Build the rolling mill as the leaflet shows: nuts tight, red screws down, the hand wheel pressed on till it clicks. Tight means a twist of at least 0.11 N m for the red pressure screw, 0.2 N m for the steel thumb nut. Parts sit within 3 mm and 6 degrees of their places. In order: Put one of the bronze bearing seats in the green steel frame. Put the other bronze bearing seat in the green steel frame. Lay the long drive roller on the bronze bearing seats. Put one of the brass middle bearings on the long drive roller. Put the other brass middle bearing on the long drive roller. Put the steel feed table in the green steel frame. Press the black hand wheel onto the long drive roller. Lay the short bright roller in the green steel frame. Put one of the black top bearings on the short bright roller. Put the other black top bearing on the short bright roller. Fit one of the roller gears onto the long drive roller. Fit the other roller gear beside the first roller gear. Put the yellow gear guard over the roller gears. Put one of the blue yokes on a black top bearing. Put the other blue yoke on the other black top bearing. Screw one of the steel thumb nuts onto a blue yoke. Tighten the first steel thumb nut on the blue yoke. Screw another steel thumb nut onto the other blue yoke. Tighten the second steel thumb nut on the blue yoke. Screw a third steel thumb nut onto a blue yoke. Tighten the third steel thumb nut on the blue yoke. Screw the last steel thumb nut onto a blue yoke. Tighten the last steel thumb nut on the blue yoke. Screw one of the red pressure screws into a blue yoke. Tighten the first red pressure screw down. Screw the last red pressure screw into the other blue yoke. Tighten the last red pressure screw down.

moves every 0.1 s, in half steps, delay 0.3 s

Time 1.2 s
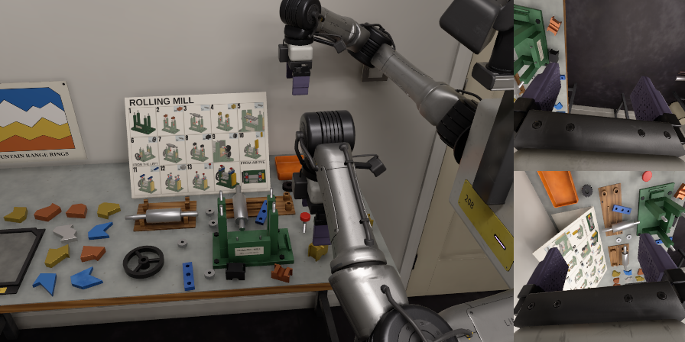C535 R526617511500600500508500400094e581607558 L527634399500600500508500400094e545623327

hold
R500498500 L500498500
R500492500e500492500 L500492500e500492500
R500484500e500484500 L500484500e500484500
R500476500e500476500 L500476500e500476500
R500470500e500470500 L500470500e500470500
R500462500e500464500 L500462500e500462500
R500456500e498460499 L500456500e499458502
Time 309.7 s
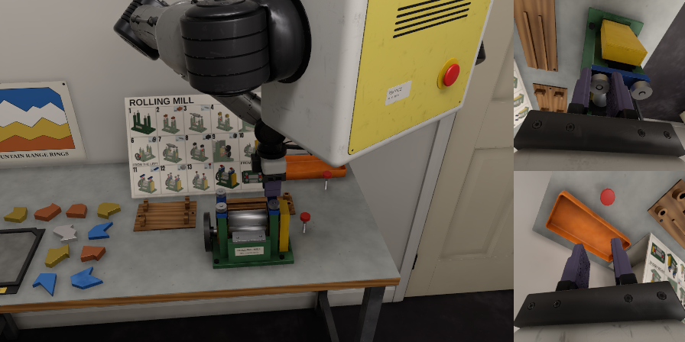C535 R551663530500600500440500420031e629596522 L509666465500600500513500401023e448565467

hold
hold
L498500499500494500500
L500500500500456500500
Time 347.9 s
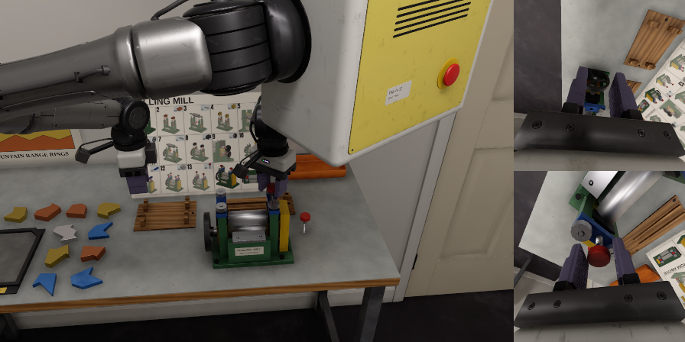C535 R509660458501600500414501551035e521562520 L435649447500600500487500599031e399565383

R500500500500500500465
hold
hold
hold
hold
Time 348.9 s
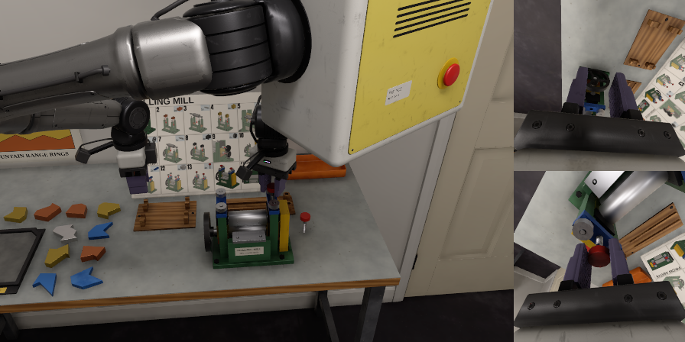C535 R510660458501600500412501548026e521562520 L435649447500600500487500599031e399565383

R500500500503602499500
R500500500503602499500
R499500502500602500500
R499500502500602500500
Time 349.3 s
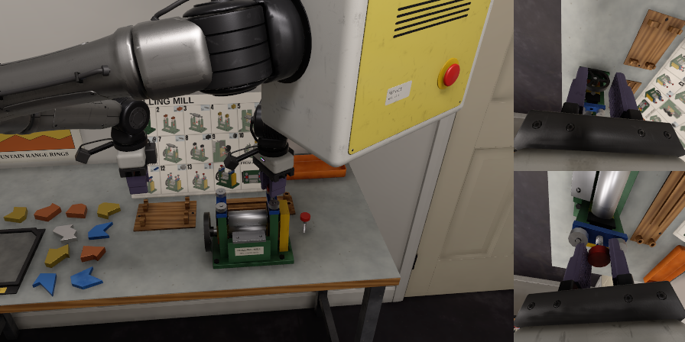C535 R510660458501600499456501590026e529571525 L435649447500600500487500599031e399565383

R499500502503602499500
R499500502503600499500
R499500502503600499500
R499500502503602499500
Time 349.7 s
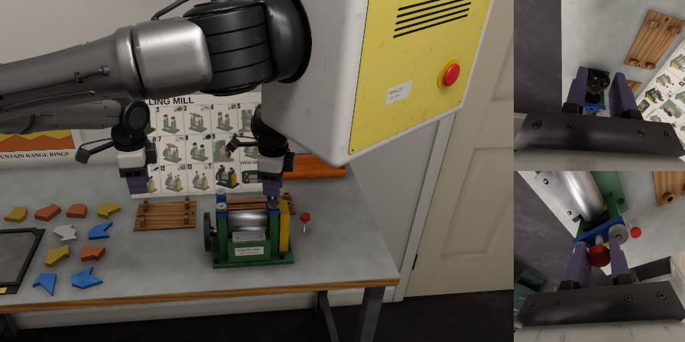C535 R510660458501600499532500595026e539583528 L435649447500600500487500599031e399565383

R499502502502602501500
R499502502502602501500
R501502503501600498500
R501502503501600498500
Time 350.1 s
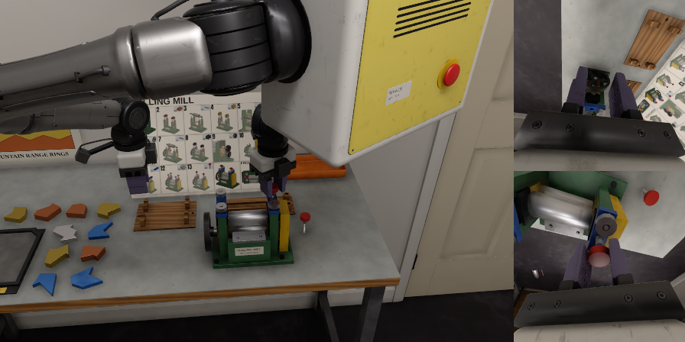C535 R509660458501600500589499545026e549594527 L435649447500600500487500599031e399565383

R501502503503602499500
R501502503503602499500
R501502503501602498500
R502502501501600498500
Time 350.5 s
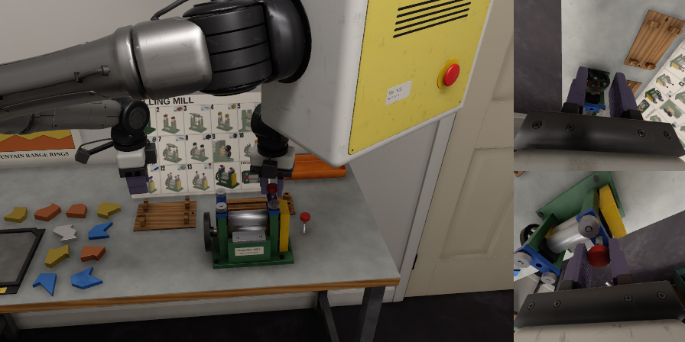C535 R509660458501600500595499470026e558605523 L435649447500600500487500599031e399565383

R502502501503602499500
R502502501502602501500
R502502501502600501500
R502502501501600498500
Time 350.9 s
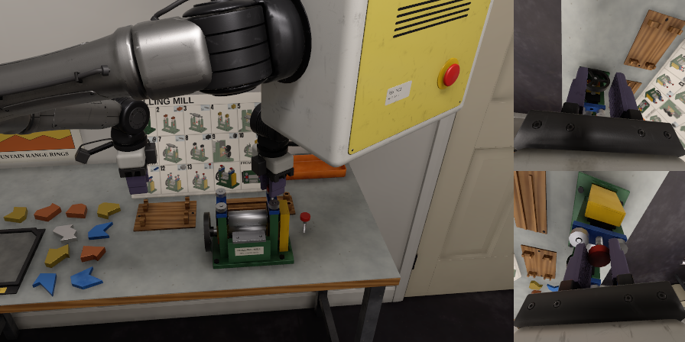C535 R509660458501600500547499412026e567616515 L435649447500600500487500599031e399565383

R502502501501602498500
R502502501503602499500
R503502499503600499500e527534442
R501502498503600499500
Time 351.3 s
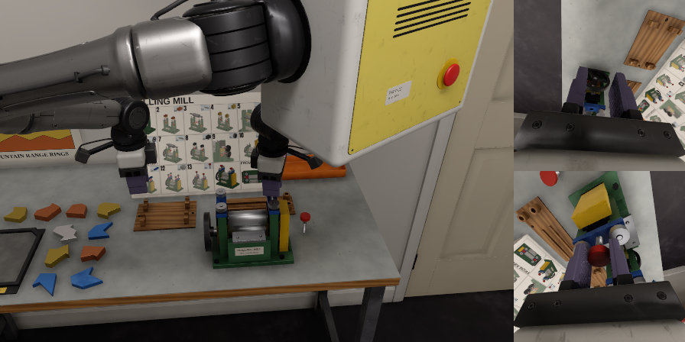C535 R509660458501600500471500404026e575626505 L435649447500600500487500599031e399565383

R503502499501578498500
R503502499500538500500
hold
hold
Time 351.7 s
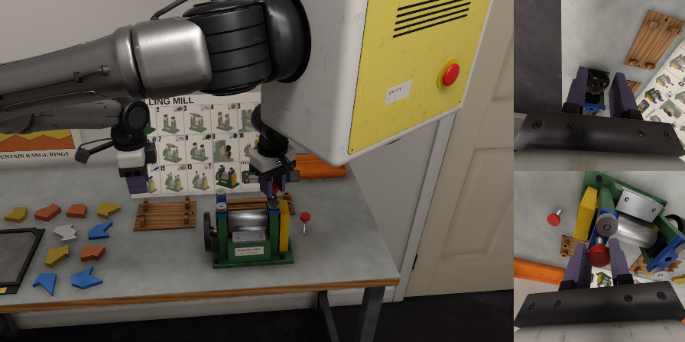C535 R509660458501600500412501452026e581633492 L435649447500600500487500599031e399565383

R501502498500542500500
R501502498501588498500e513522438
R501502498501604498500
R501502498501606498500
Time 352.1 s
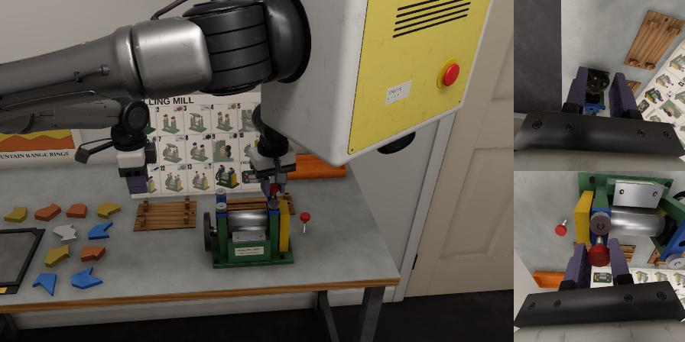C535 R509660458501600500405501468026e582635488 L434649447500600500487500599031e399565383

R501502498501606498500e509514429
R501502498503598499500e504506465
R500502500500560500500
R500502500500520500500e499502497
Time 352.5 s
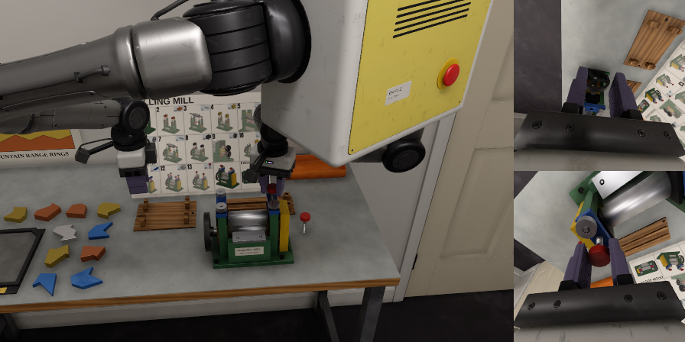C535 R509660458501600500408501540026e585640472 L435649447500600500487500599031e399565383

hold
hold
R500502500500498500515
R500502500500498500509
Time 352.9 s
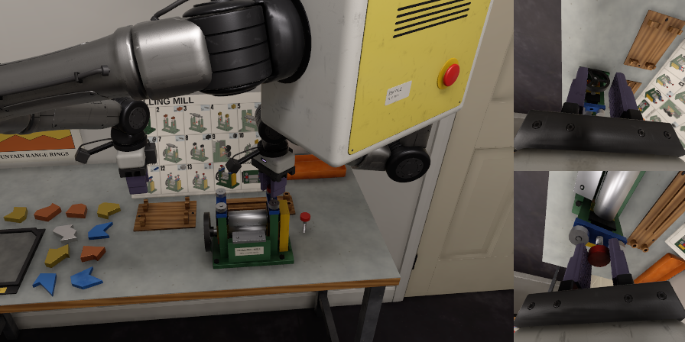C535 R509660458501600500437501578026e586641467 L435649447500600500487500599031e399566383

hold
hold
R498498496500492500500
R498498496499454502500
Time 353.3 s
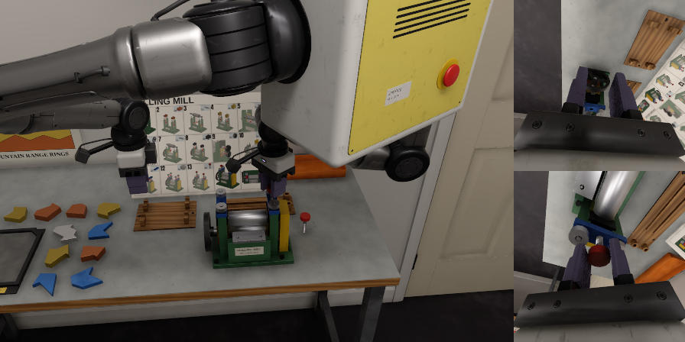C535 R510660458502600500437501578032e586641467 L435649447500600500487500599031e399566383

R498500499499414502500e492484574
R499500502498396499500
R499500502498392499500
R500500500497394501500e481472581
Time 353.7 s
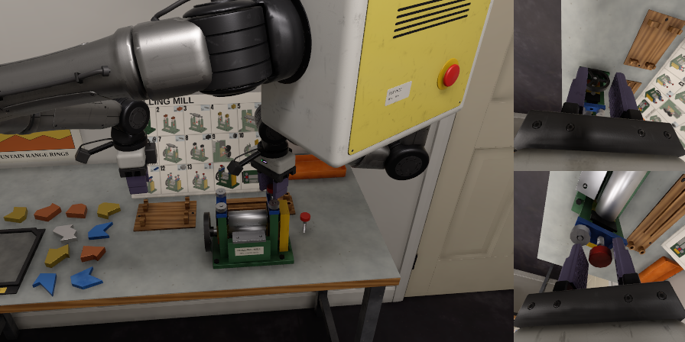C535 R510660458502600500432501573035e585640470 L435649447500600500487500599031e399566383

R502500501497396501500
R499498502497394501500
R498500499497394501500
R500500500498394499500e468458567
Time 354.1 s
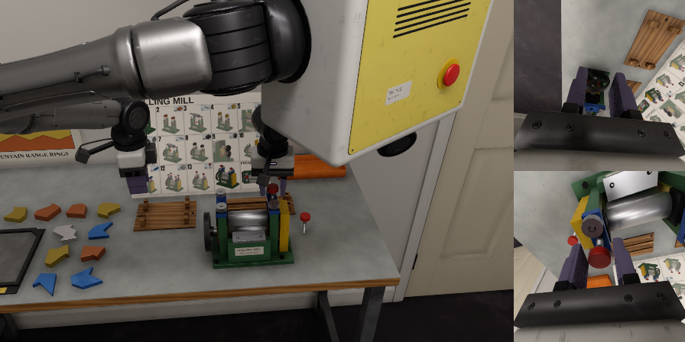C535 R509660458501600501400501504035e582635488 L435649447500600500487500599031e399566383

R502500501498394499500
R499498502497394501500
R498500499496394500500
R500500500498396499500
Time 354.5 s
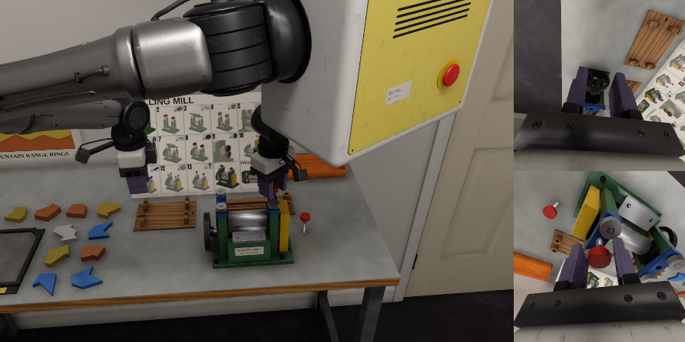C535 R510660458501600501436501423035e576627503 L435649447500600500487500599031e399565383

R500498500498394499500e459452543
R500498500498394499500
R499500502497396501500
R500500500497394501500
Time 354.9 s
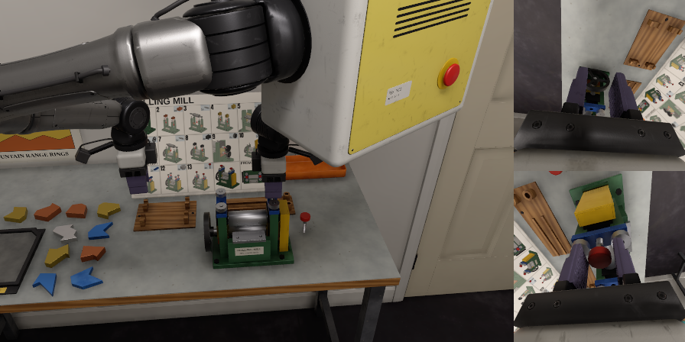C535 R509660458501600500512500401035e568618514 L435649447500600500487500599031e399565383

R498498499497394501500
R498498499498394499500e452446523
R500500500498396499500
R500500500497394501500
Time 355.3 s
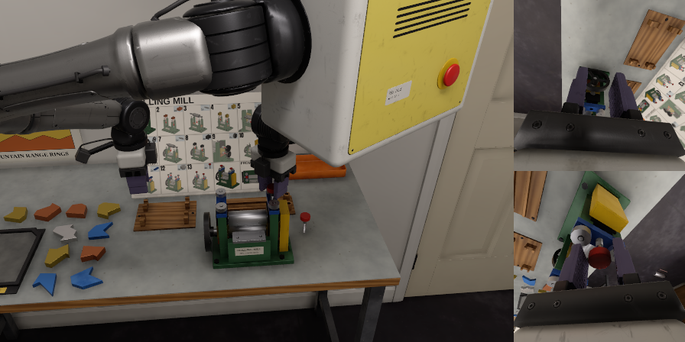C535 R510660458501600500580499441035e560607522 L435649447500600500487500599031e399565383

R500500500497394501500
R500498500500394500500
R499500502500396500500
R500500500497396501500
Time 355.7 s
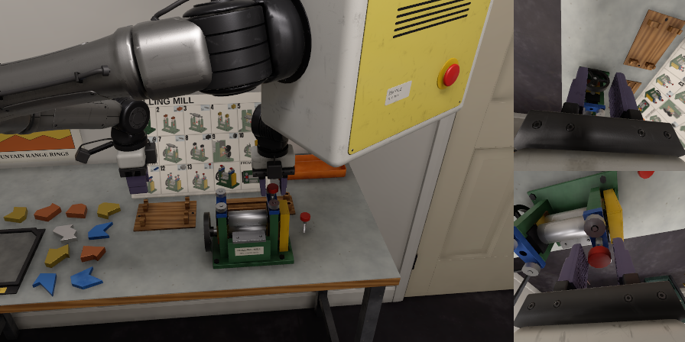C535 R509660458501600500598499518035e550595526 L435649447500600500487500599031e399565383

R500500500497394501500
R500498500498394499500
R500498500498394499500
R500500500498394499500e467462490
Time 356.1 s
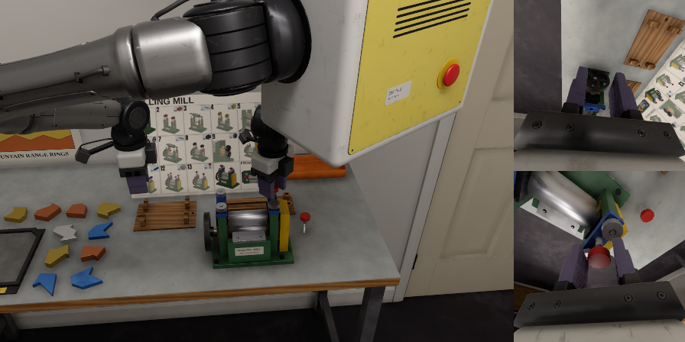C535 R509660458501600500555500583035e539584527 L435649447500600500487500599031e399565383

R500500500498396499500e487486495
R500500500497396501500e487484495
R499500502497394501500
R498498499499394502500
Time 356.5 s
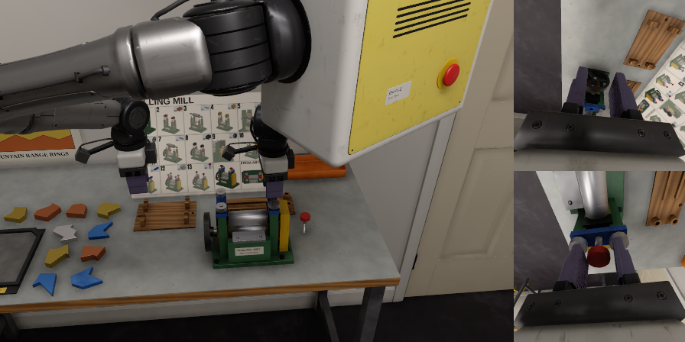C535 R509660458501600500477500597035e530572525 L435649447500600500487500599031e399566383

R498498499499400502500e456450472
R500500500498440499500
R501500503501480498500
R500500500
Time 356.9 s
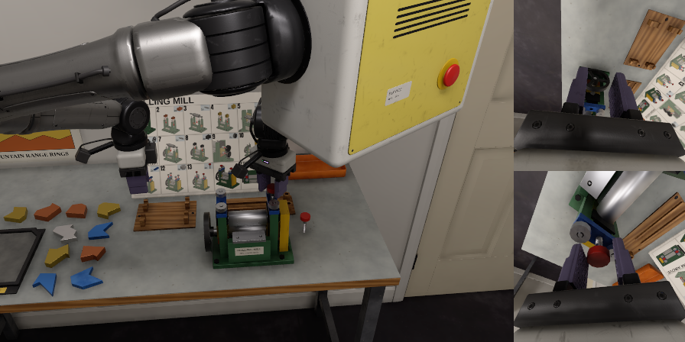C535 R509660458501600500419501559035e523565522 L435649447500600500487500599031e399566383

hold
R500500500500500500465
hold
hold
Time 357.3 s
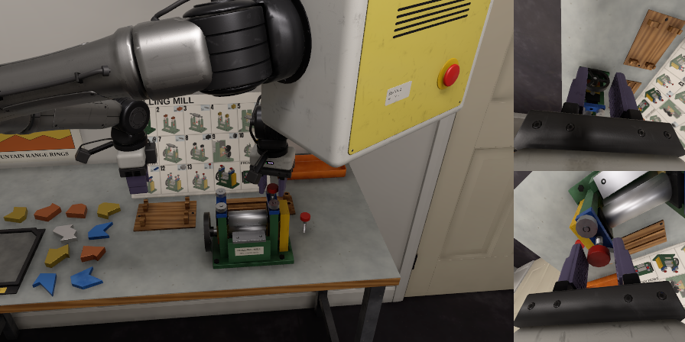C535 R509660458501600500403501525035e519561519 L435649447500600500487500599031e399566383

hold
hold
hold
R500500500499508502500
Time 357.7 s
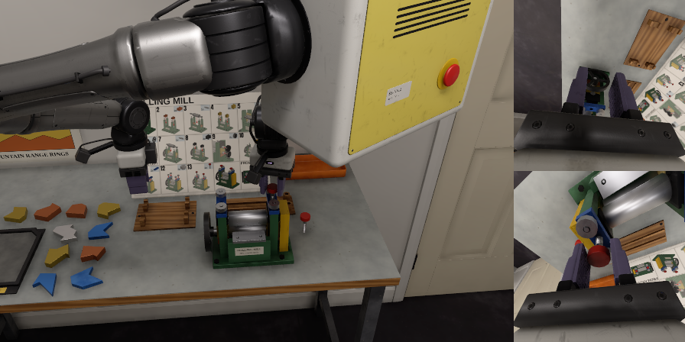C535 R510660458502600500403501525027e519561519 L435649447500600500487500599031e399566383

R500500500500544500500
R500500500500582500500
R500500500502598501500
R500500500502600501500
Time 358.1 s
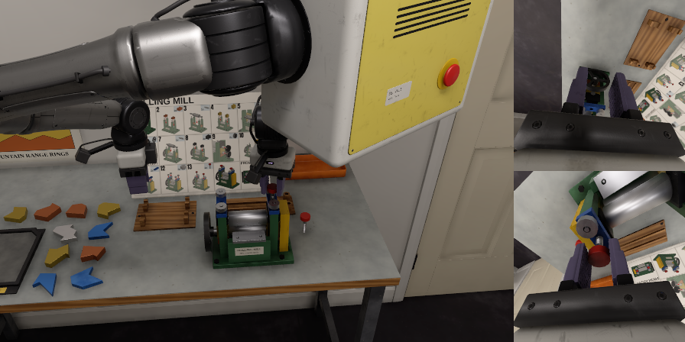C535 R510660458501600500404501527026e520561520 L435649447500600500487500599031e399566383

R498500499500600500500e552558521
R498500499500602500500
R500500500500602500500
R499500502500602500500
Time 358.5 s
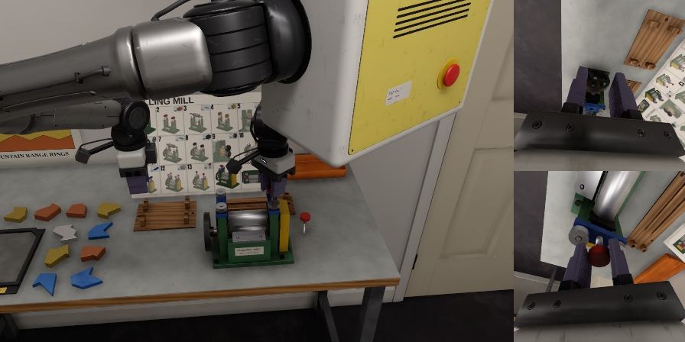C535 R510660458501600500443501582026e529572525 L435649447500600500487500599031e399566383

R499500502503602499500
R499500502503602499500
R499502502503600499500
R499502502503600499500
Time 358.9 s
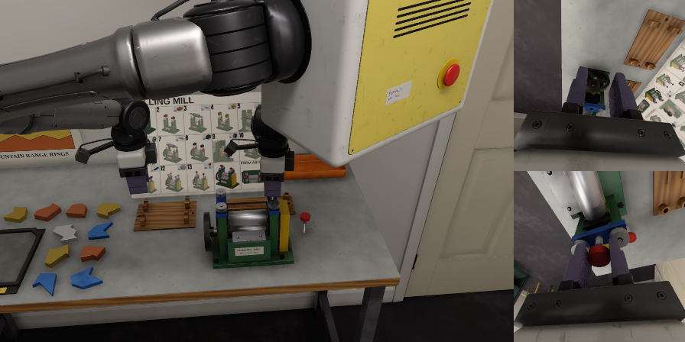C535 R510660458501600499517500598026e540584528 L435649447500600500487500599031e399565383

R499502502503602499500
R499502502501602498500
R499502502500600500500
R501502503503600499500
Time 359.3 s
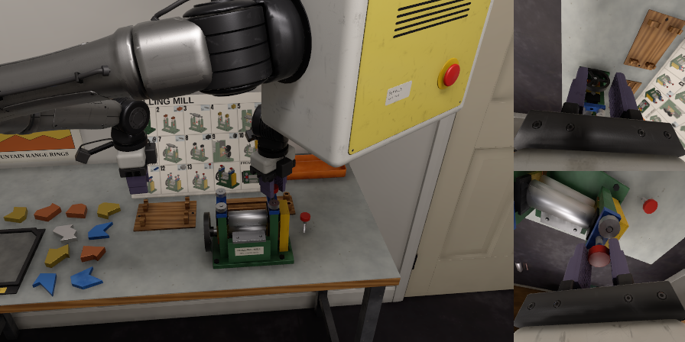C535 R509660458501600500581499558026e550595526 L435649447500600500487500599031e399565383

R501502503503600499500
R501502503503602499500
R501502503501602498500
R502502501501602498500
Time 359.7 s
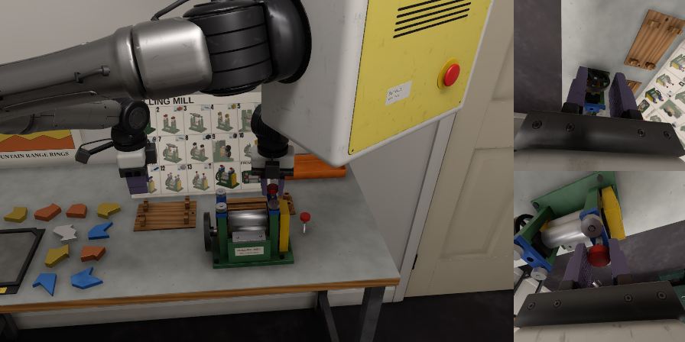C535 R509660458501600500599499485026e559606522 L435649447500600500487500599031e399565383

R502502501503602499500
R502502501503600499500
R502502501503600499500
R502502501503602499500
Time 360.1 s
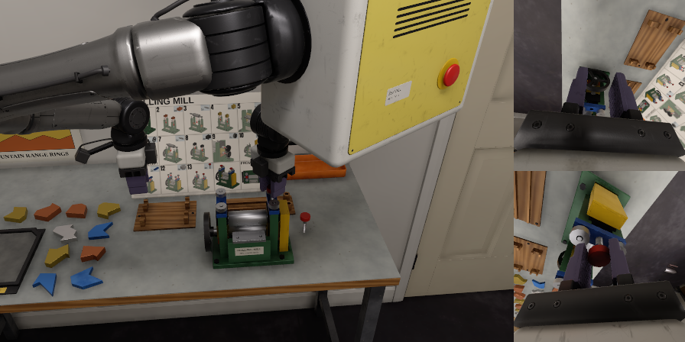C535 R509660458501600500559499419026e568617515 L435649447500600500487500599031e399565383

R502502501500602500500
R502502501500600500500
R503502499503600499500e525534441
R503502499503594499500
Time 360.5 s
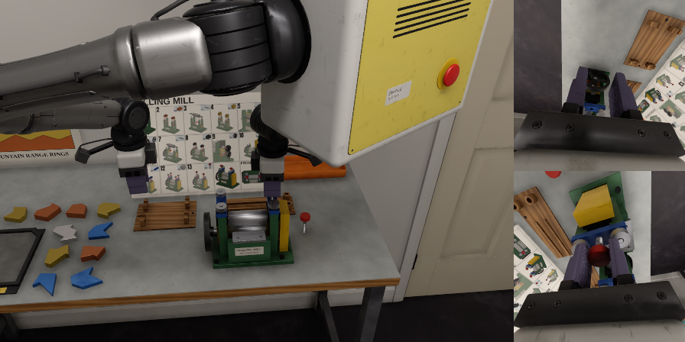C535 R509660458501600500485500401026e575626504 L435649447500600500487500599031e399565383

R503502499501558498500
R503502499501520498500
hold
hold
